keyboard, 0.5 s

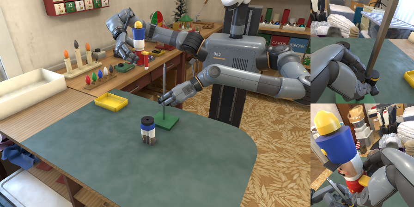R -74 309 906, 75 58 -33, -40 1 -91, 42, tips 17 17 124, 26 76 125, 6 76 125, -14 43 56. L 36 479 838, -61 67 42, 58 2 82, 13, tips 17 -30 124, 25 -59 125, 6 -59 124, -14 -43 56. Camera 604, -1 51 86, 100 1 0

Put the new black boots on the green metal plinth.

R> x15 L> f67 x13 middle 0 -1 0
